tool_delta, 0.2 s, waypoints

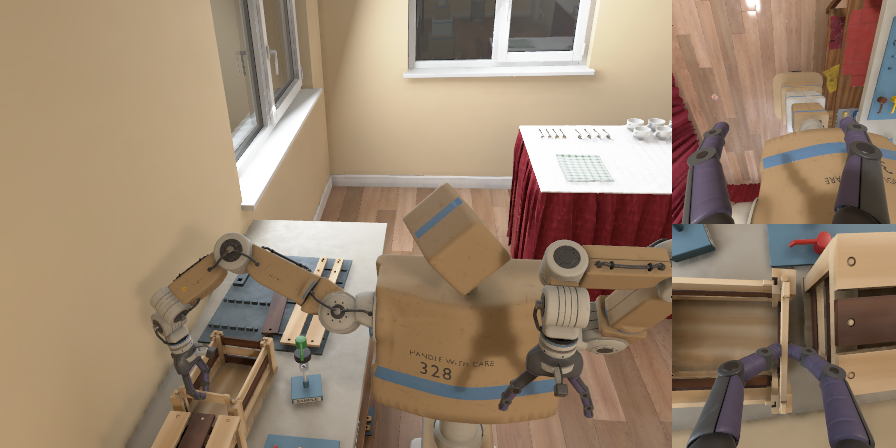R -419 1115 1063, 22 97 -13, -27 -7 -96, 0, tips 0 -8 145, 0 8 146. L 335 832 721, 0 100 0, -99 0 16, 126, tips 0 75 146, 0 -74 147. Base. Camera 1271, -3 50 86, 100 6 0

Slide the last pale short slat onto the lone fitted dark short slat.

R498498511t500527484i500461471 B500500500
